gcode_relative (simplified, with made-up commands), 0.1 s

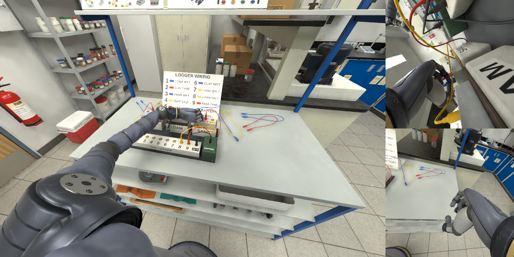R 497 -302 300, 0 35 -94, 100 0 0, 15, tips 17 26 106, 17 68 108, 6 44 74, -9 40 66, -22 39 60. L 671 322 128, 95 -20 -23, 20 98 -3, 0, tips 16 -36 105, 19 -56 108, 7 -45 63, -10 -43 56, -22 -41 51. Base. Head 31 42. Camera 119 41 570, 64 38 -67, 52 -86 0

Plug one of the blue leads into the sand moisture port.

T1 G91 G1 X0.0 Y0.0 Z0.0 A0.0 B0.0 C0.0 S15.2
T2 G91 G1 X0.7 Y-0.3 Z-0.8
